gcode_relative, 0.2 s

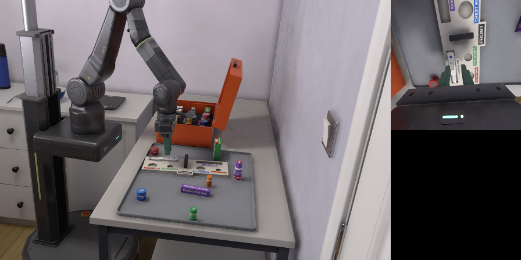R 466 -165 897, 6 1 -100, 15 -99 0, 26. Camera 800 -1412 1511, -17 91 -38, 98 21 6

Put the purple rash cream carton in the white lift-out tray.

G91 G1 X25.2 Y-29.2 Z15.3 A-0.2 B1.0 C-2.3 S34.0
